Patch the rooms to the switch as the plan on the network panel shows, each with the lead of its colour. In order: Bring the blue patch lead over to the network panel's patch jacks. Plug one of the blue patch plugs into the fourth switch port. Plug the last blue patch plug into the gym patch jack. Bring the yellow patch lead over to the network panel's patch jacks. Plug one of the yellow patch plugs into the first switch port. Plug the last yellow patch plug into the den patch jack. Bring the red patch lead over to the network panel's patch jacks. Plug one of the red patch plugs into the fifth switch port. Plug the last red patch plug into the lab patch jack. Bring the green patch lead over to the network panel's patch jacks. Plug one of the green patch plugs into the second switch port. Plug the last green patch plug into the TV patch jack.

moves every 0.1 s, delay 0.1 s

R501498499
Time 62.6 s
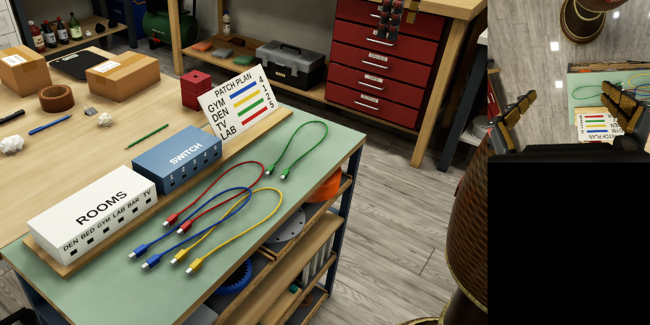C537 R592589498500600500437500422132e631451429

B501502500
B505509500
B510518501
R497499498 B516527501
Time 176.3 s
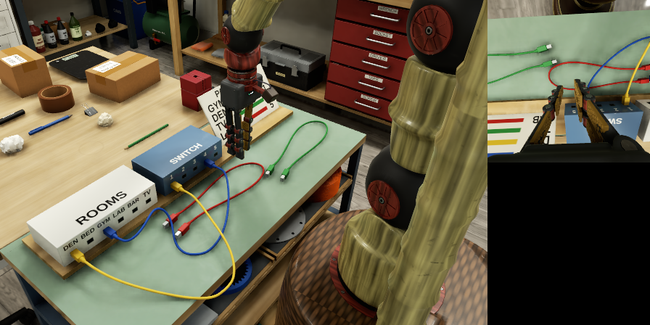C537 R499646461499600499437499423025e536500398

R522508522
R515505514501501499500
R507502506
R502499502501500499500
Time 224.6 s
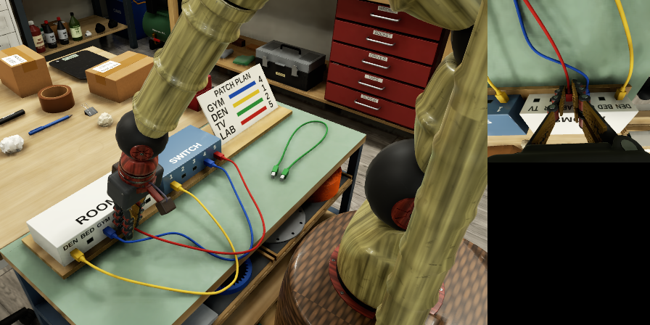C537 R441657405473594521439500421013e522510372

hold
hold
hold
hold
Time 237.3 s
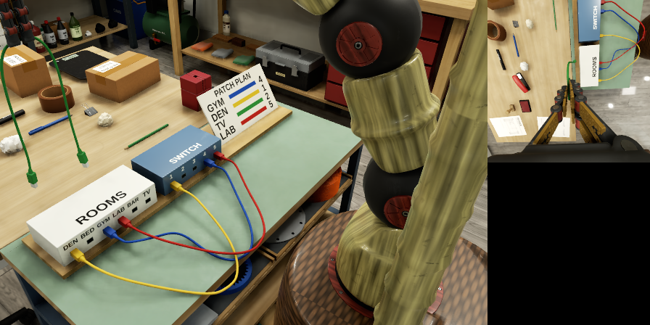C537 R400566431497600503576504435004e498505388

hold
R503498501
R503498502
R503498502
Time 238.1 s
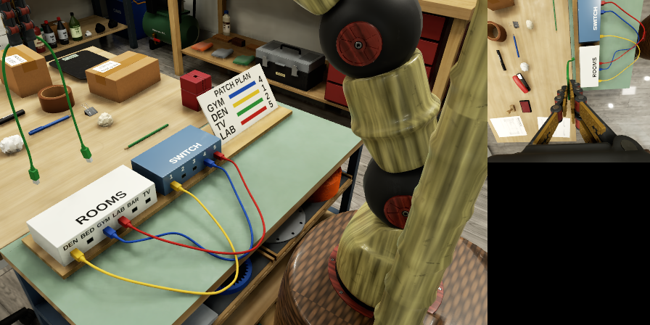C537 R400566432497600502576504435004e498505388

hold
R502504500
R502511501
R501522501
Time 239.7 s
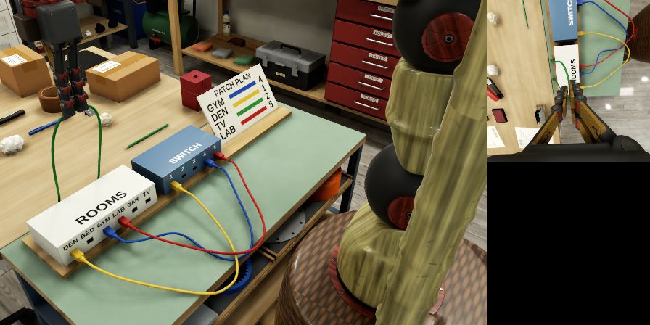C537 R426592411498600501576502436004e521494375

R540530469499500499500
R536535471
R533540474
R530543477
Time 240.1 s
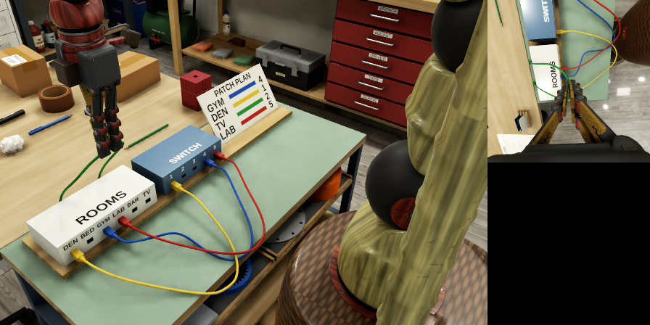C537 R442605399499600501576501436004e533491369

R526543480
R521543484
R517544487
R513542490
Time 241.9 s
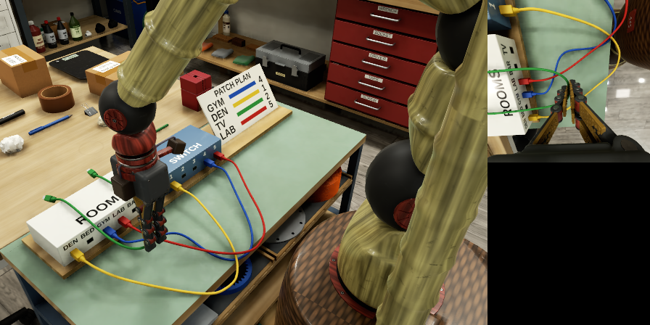C537 R457647387500600500576500436004e524499369

R501498500
hold
R501499500500500500518
R501499500
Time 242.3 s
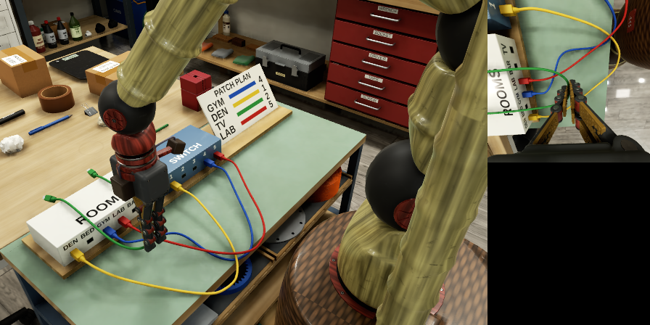C537 R457647387500600500576500436004e524499369

hold
hold
hold
hold
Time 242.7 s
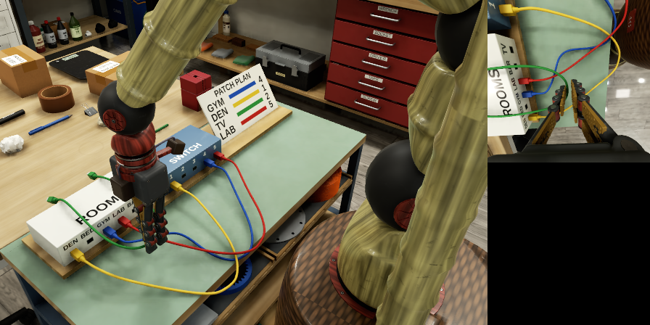C537 R457647386500600500576500436019e524500369

hold
hold
hold
hold
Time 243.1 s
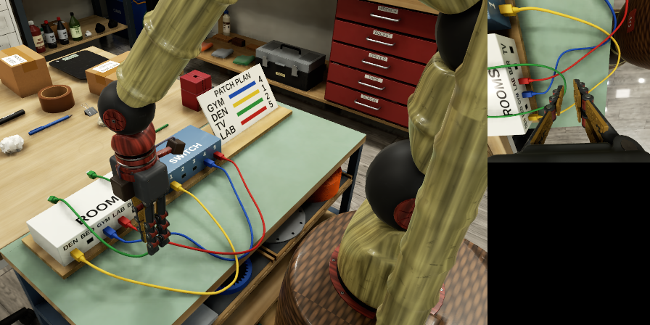C537 R457647386500600500576500436022e524500369

R502492500
R501485501500501500524
R497478506501506500500
R491477514501513499540
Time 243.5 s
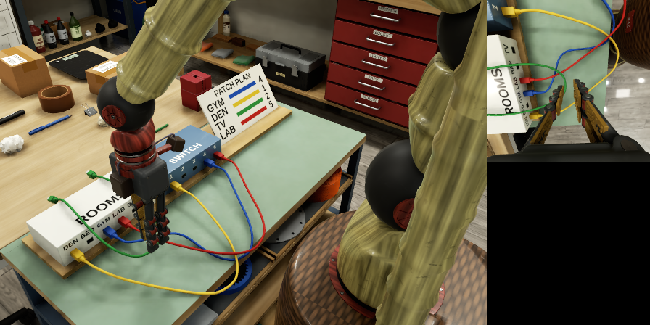C537 R457644387500600500576500435022e526498369

R481482527502523498540
R473491538502530496540
R468497543503534495535
R467499544503535495500
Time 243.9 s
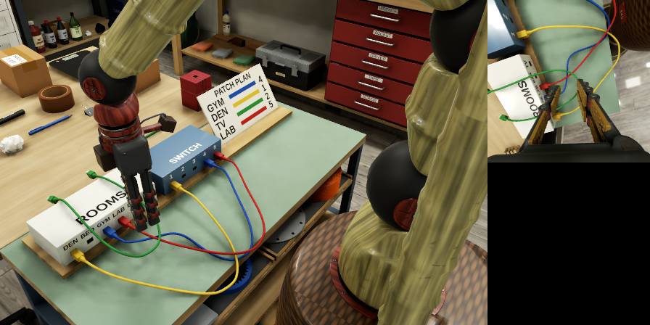C537 R450637396504600502555500416041e521499372

R468498544502536495500
R468498544501536495500
R468498544501536495500
R468500544501535495500
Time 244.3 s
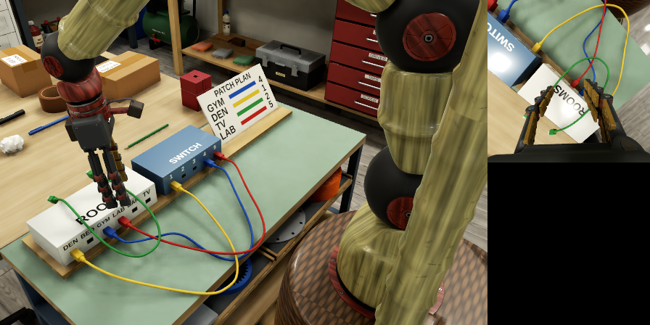C537 R433637416514599499500499400068e501510386

R469501542500534496500
R470502540499533496500
R473503536499530497500
R476504532499526497500
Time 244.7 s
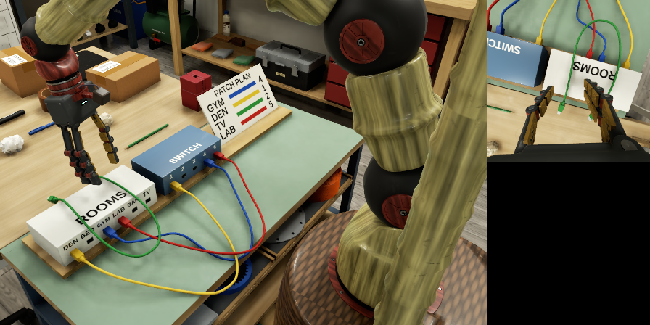C537 R421638431519598491458500409068e491519396

R483504523499519498500
R490502515500513499500
R496500506
hold
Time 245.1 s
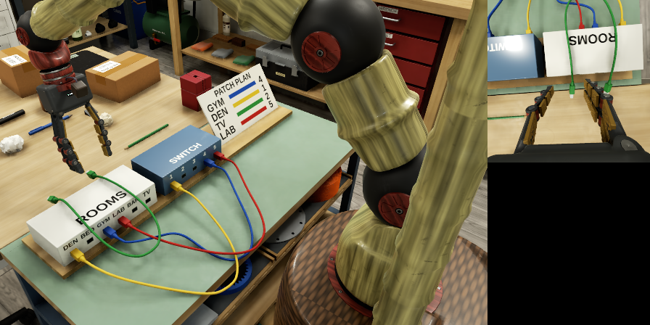C537 R413640442519597484433501426068e483530405

R501498500500500501500
hold
hold
R503499501497502505492
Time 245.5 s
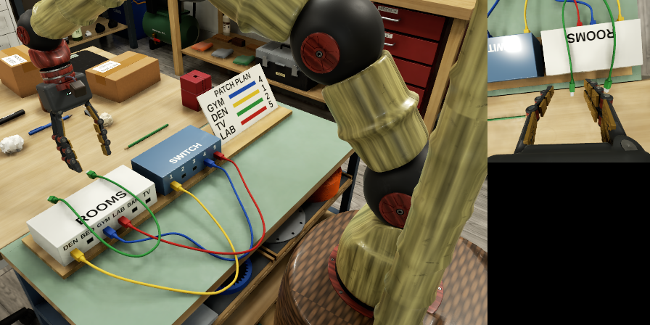C537 R413640442518597484432500426068e483530405

R505498501493505511473
R509498503486508520500
R511498503480511526463
R512502505474513528500
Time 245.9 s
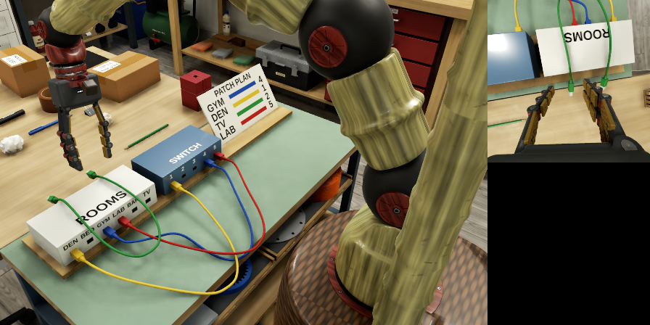C537 R414640443498595470429478433058e494525411

R512505505470514527500
R511510505467515524500
R510511505467514520500
R508509504473511514500
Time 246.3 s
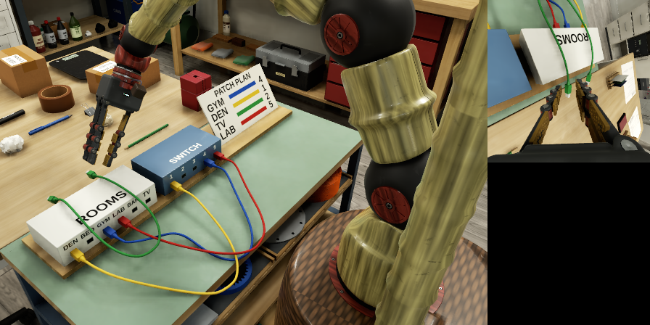C537 R418642444463573442433436462030e502531422

R506505502482508509500
R503501499491504505500
hold
hold
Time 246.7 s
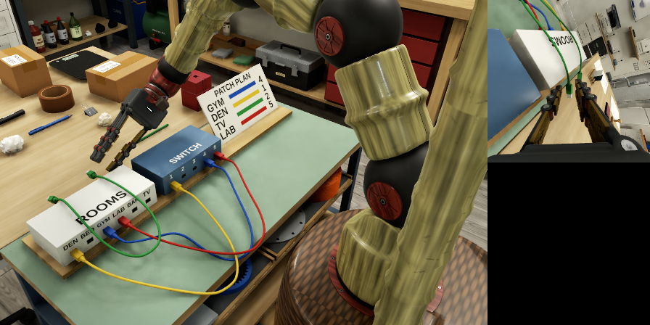C537 R420646446447549430440420490030e505541432

hold
hold
hold
R500498498
hold
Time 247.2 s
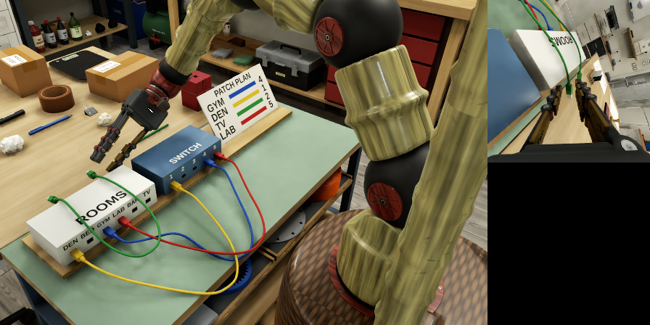C537 R420646446447548430441420490030e505542433

hold
R501499499
Re500512499
hold
hold
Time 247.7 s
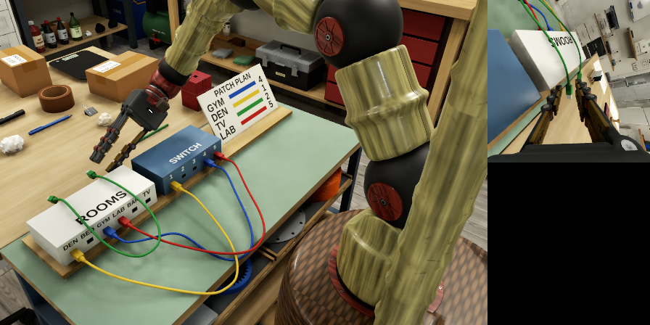C537 R420646445447548430441420490030e505542432

R499499497
R497501494500500501500
R494504491
R492506488500500501500
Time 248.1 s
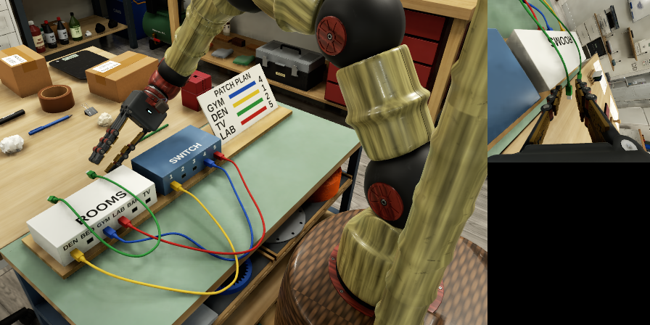C537 R419646445447548430441420490030e504542432

R491506487500500501500
R492505488
R494503492
R497501495
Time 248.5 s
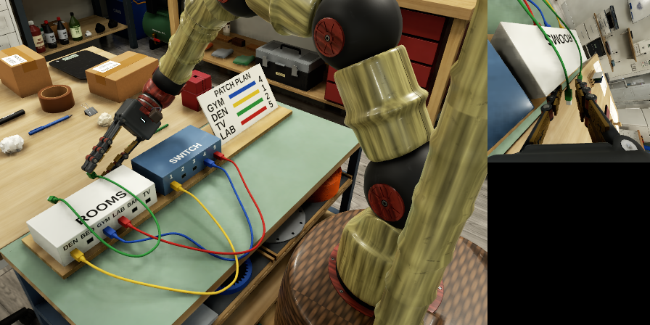C537 R415650440446547430442419490030e501544430

hold
hold
R501499499500500500470
Re500507499
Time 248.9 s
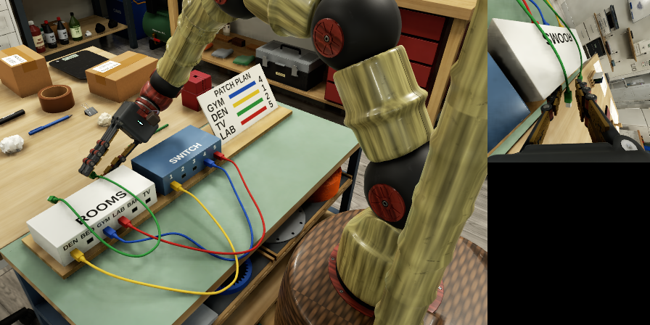C537 R415650439446547430442419490030e501544430

hold
hold
hold
hold
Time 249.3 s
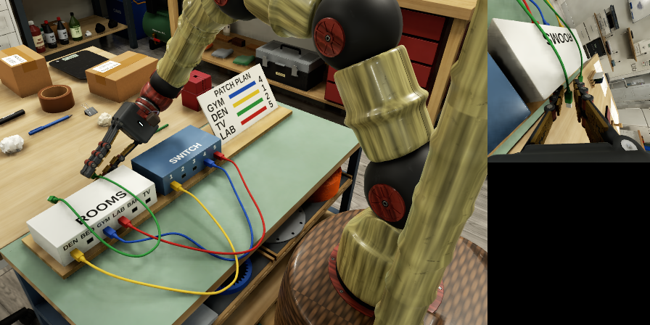C537 R415650439446547430442419490015e501545430

hold
hold
hold
hold
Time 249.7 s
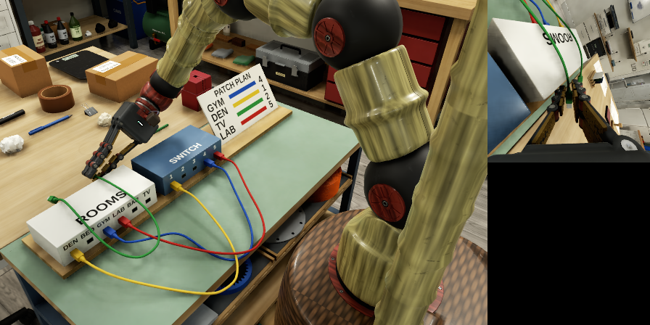C537 R415650439446547430442419490013e501545429

hold
hold
R501491499502497499500
R503484499505493498500
R509475498511487495500
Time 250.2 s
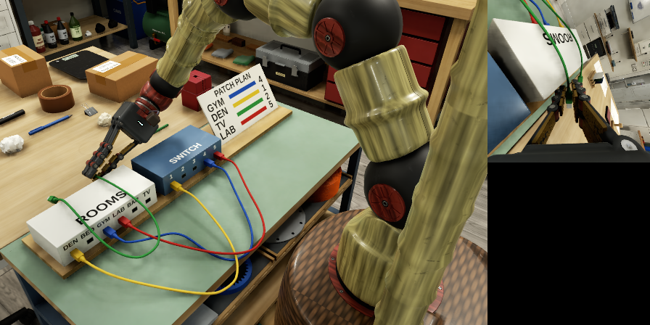C537 R415649439448549430442420487013e501542428

R518472496517481493500
R532474497523474492500
R546483497527470491500
R556491498530469492500
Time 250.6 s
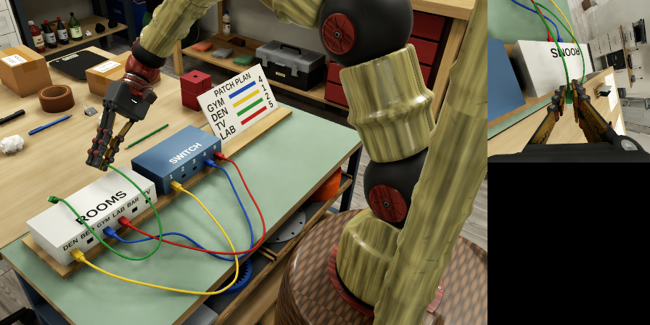C537 R424639438473570434444433451013e503529419

R560494499532469494500
R562496500530472497500
R562498501527476499500
R563501503524479501500
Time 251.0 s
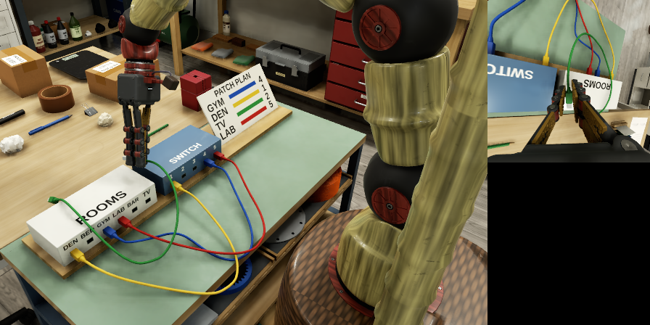C537 R445638438497592460466461414013e511515406

R561503503521482502500
R558508503518485502500
R553513504515488502500
R540521505510491501500
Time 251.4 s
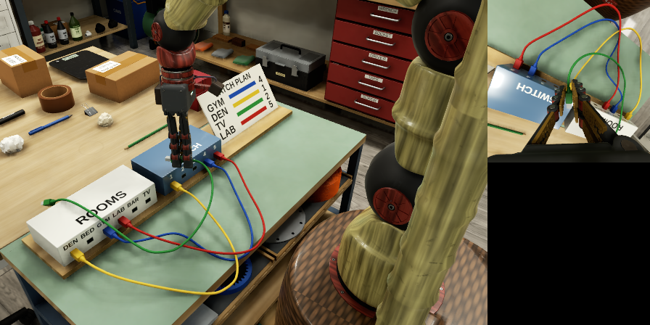C537 R469640439500599489490489401013e527504391

R526525506506494501500
R509527507503497500500
R499524508502499500500
R494517506
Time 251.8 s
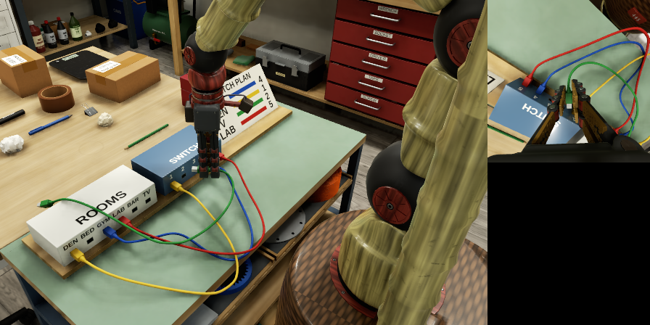C537 R480651442498600499500499400013e530506391

R496511503
hold
R501500500
hold
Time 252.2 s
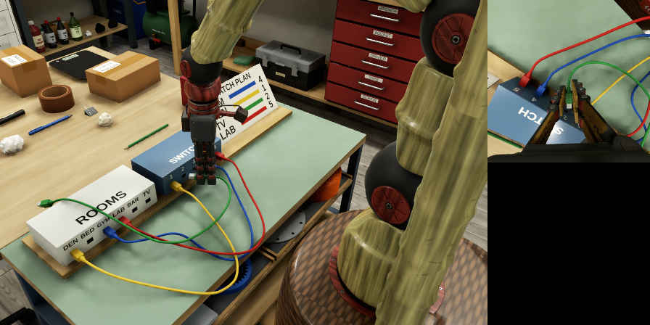C537 R478655444498600500500500400013e528508393

hold
hold
R501498500
R501497501
hold
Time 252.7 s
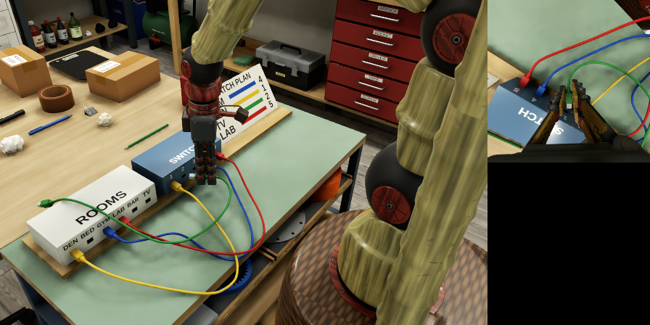C537 R478655444498600500500500400013e528508393

hold
hold
R500499498500505500500
R499499496500511499500
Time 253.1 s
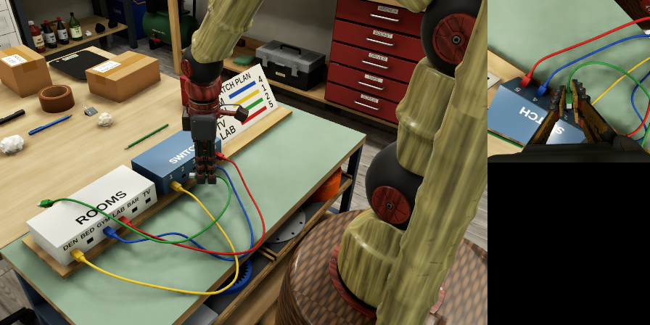C537 R478655444498600500500500400013e528508393

R497500493500520499500
R495500491500528498500
R495500490499532498500
R495500490499531498500
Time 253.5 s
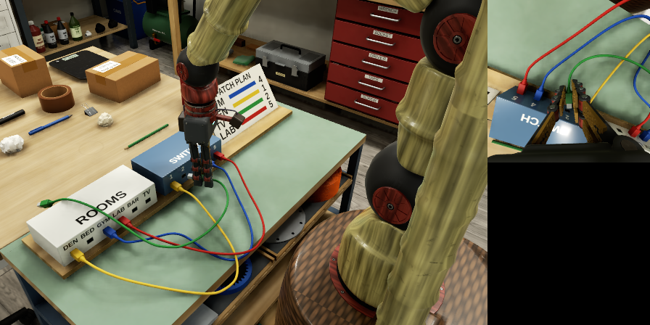C537 R477655442500600500474500404013e526508393

R496500492499524499500
R498500494499516500500
R500499497499508500500
hold
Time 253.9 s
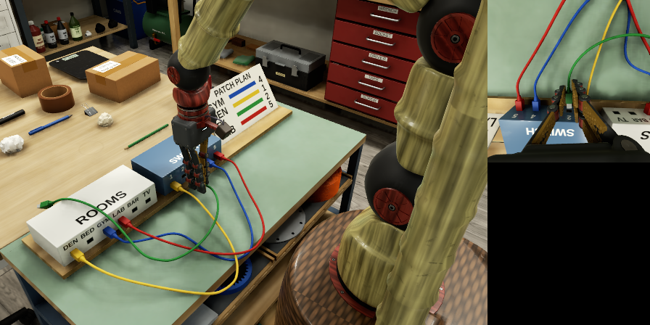C537 R474656438502600499442500418013e524509392

hold
R501499500500500500500
hold
hold
R499499501
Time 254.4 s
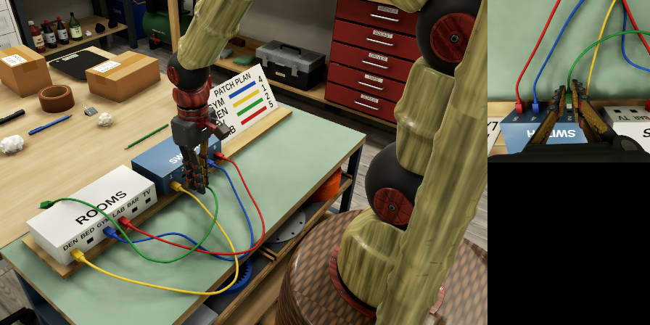C537 R475656438502600498440500420013e524509392

R497499502
R495499504
R494499505
R494499505
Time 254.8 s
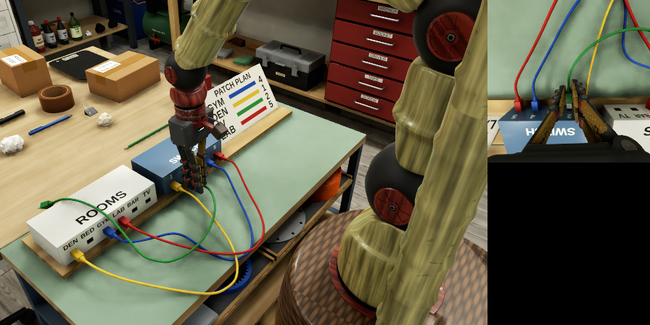C537 R473656439503600498440500420013e523509393

R495499504
hold
hold
R499498502
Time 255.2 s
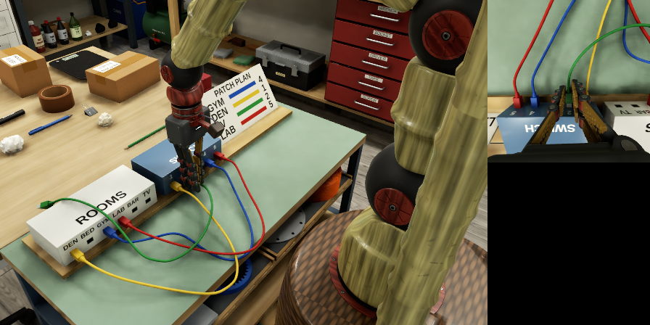C537 R471656440503600498440500420013e522510394

hold
R499498501
hold
R499498501
R498498502
R497498503
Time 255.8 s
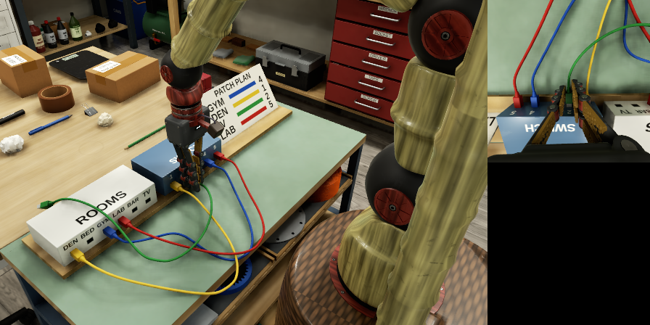C537 R471656441503600498440500420013e522510394

R495498505
R493498506
R493498506
R493498506
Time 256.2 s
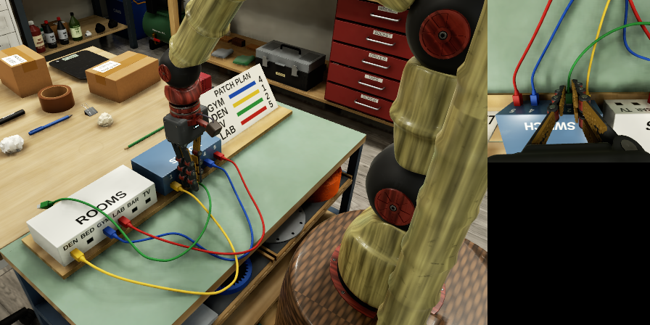C537 R470656441503600498440500420013e520511396

R493497506499499499500
R495496505498498497500
R496496505499498498500
R497498504502498502500
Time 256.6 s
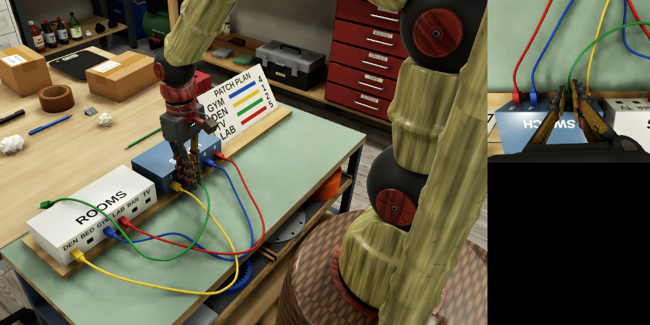C537 R469656442506600495441500419013e518512397

R497499504505499507500
R497500503507501509500
R497499503505503507500
R496498502502504503500
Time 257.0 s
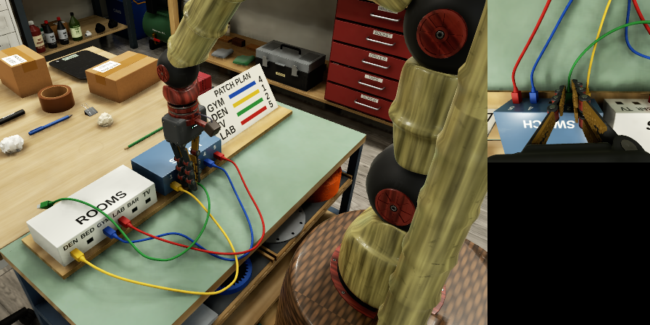C537 R469657442501600499441500419013e521511395

R496497503500502499500
R496497504498499498500
R497497504
hold
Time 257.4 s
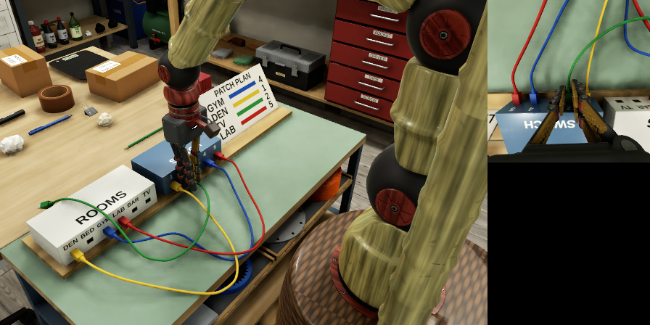C537 R469656442503600497440500420013e520511396

Re501506498
R497497503501500501500
hold
hold
